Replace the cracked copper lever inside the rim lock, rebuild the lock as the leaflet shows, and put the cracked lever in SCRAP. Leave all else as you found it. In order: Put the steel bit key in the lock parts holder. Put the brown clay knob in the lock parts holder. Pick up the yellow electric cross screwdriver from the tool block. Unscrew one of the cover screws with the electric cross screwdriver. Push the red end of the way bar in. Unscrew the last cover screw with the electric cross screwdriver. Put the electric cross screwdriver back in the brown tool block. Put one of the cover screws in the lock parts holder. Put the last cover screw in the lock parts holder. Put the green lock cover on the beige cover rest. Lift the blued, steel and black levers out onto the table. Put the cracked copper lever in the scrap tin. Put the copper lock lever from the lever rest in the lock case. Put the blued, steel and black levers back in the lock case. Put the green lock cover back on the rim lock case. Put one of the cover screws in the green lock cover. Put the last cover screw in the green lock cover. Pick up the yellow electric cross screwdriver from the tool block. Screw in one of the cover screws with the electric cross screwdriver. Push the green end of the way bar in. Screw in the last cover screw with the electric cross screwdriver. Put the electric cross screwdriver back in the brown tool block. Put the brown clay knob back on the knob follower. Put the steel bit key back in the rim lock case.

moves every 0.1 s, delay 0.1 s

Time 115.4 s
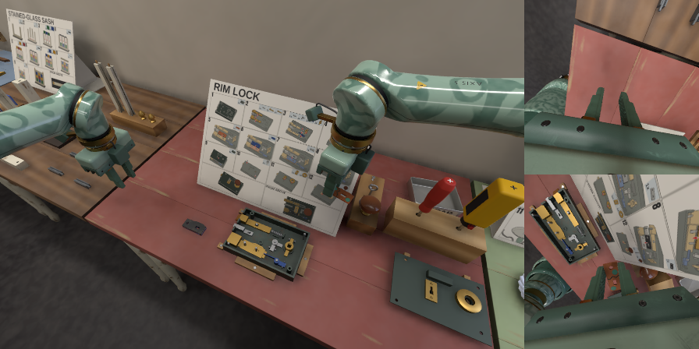C548 R541600330500600501564500577023e604536292 L413621352500600501536499593028e387553284 E500548

R545475513500505500500
R547479514500506500500
R549485514500506500500
R550491514500506500500
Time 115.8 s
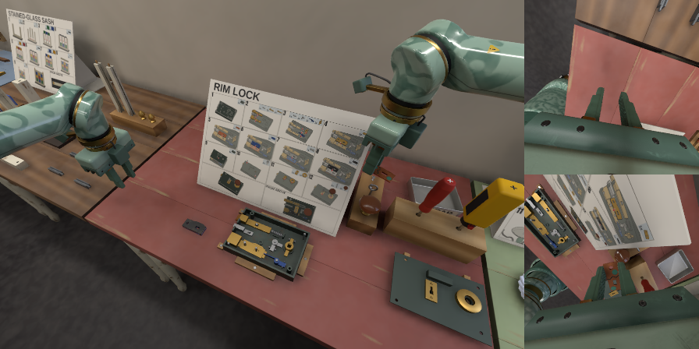C548 R559592335499600501569500572023e611532286 L413621352500600501536499593028e387553284 E500548

R551494515500507499500
R551496516500507499500
R550502515500506500500
R547509514500506500500
